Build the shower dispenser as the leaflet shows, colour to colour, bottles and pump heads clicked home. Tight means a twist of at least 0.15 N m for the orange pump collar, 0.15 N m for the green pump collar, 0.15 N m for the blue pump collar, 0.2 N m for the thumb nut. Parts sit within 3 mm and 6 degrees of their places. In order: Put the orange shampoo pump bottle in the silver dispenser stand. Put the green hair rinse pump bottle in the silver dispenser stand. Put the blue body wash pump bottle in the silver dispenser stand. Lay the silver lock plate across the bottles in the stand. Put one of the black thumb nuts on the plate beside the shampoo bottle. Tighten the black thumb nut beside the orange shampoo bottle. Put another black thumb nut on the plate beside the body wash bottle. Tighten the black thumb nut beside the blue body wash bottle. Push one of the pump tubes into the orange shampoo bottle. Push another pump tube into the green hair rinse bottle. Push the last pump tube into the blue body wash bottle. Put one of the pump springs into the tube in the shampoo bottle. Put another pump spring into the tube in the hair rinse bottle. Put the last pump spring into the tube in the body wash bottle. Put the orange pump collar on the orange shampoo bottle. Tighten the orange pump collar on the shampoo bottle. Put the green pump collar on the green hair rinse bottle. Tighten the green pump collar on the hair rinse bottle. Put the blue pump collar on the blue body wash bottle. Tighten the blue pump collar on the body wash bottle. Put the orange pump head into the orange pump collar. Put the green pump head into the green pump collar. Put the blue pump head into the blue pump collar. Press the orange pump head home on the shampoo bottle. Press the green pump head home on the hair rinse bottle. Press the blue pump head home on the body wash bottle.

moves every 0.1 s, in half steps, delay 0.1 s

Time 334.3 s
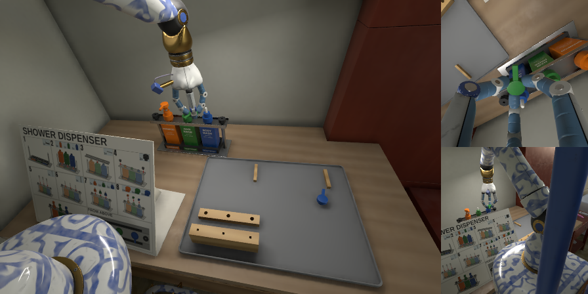C542 R470582384500600500467501594022t500483646i518510646m484509646e430488321

R462496565501444502500
R474504546503472501500
R485506523
R496502508502498499500
hold
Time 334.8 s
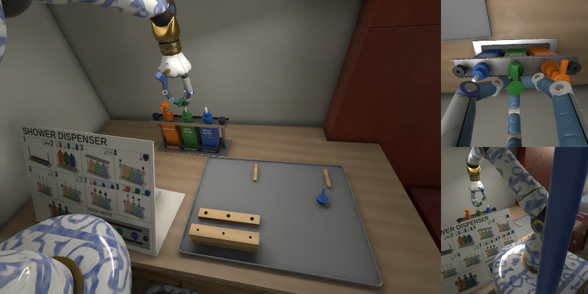C542 R462581399500600500429500570022t500483646i518510646m484509646e430495328

hold
hold
hold
R500506500t500515493i481489489m518490490
R500512500503502501500t500516492i480488488m519489489
R500516500
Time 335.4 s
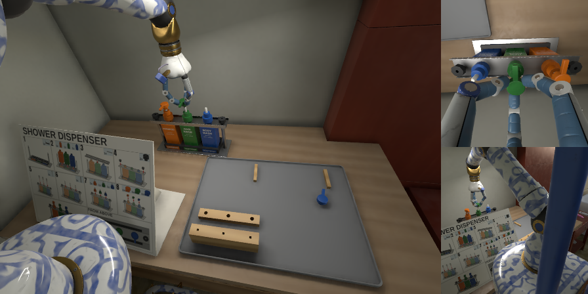C542 R462582399500600500429500570021t500483646i518510646m484509646e430496328

R500514500
hold
R500504500
hold
hold
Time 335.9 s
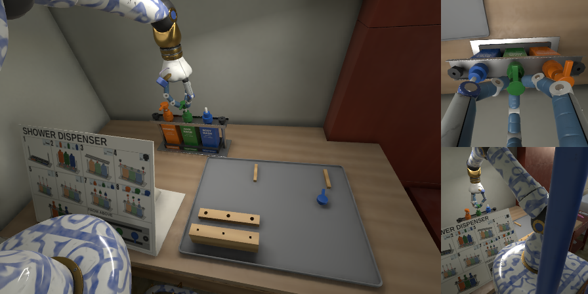C542 R462584399500600501429499571021t500484646i518510646m484509646e430496328

R500512500t500519490i476486485m523487485
R500520500t500519489i475486484m524487484
R500526500498498501500
R500530500m524487485
hold
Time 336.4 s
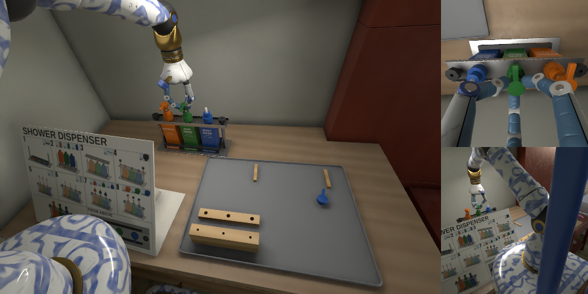C542 R462586399500600501429499570020t500484645i517510645m484509645e430497329

R498518501500500500500t500519490
hold
hold
R500512500
R500506500
R500500500
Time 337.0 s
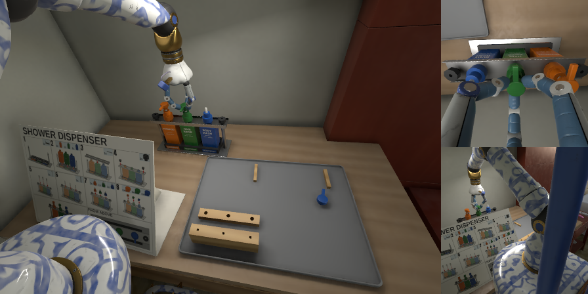C542 R462586399500600502429499570020t500484645i517510645m484509645e430497329

R499496498
R499496498
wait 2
R500496500t500510495i487492493m513493493
Rt500499500i499500500m501500500
Ri501500500m499500500
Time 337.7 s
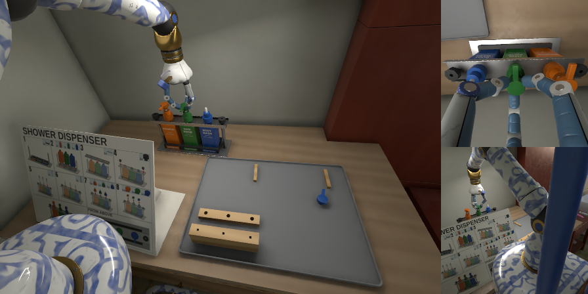C542 R462586399500600501429499570021t500483646i518510646m484509646e430496328

R499496498t500499500i501501500m499501500
Rt500499499i501501499m499501499
R500496500t500498499i502501499m498501499
R500482500t500490500i507504500m492505500
R501468497t500486501i510506501m489507501
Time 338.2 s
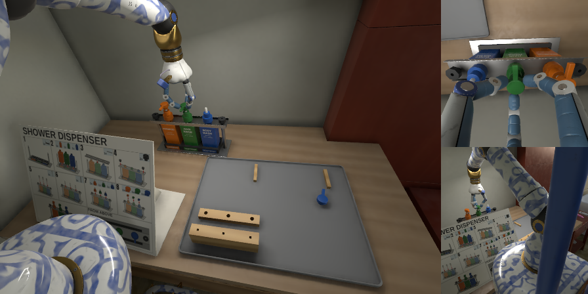C542 R462585399500600501429499570028t500480645i520512645m481510645e430496328

R510468492i508504501
R524476485500496500500t500494501
R549484465500490500500m498501500
R573490445500486500500
R594500431498480501500
